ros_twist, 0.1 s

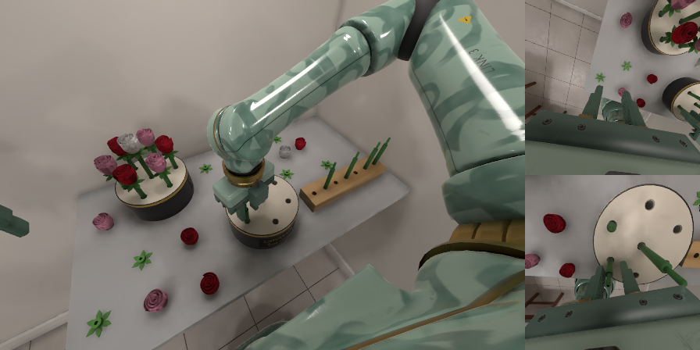R 372 -116 133, 1 1 -100, 29 -96 0, 28. L 410 210 274, 6 1 -100, 13 -99 0, 34. Base. Camera 160 -37 508, 57 -31 -76, -48 -88 0

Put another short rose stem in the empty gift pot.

right_twist: {linear: {x: -0.001, y: 0.003, z: 0.094}, angular: {x: 0.00, y: 0.00, z: 0.00}}
right_gripper: {position: 0.028}
left_twist: {linear: {x: 0.000, y: 0.000, z: 0.000}, angular: {x: 0.00, y: 0.00, z: 0.00}}
left_gripper: {position: 0.034}
cmd_vel: {linear: {x: 0.000, y: 0.000}, angular: {z: 0.00}}
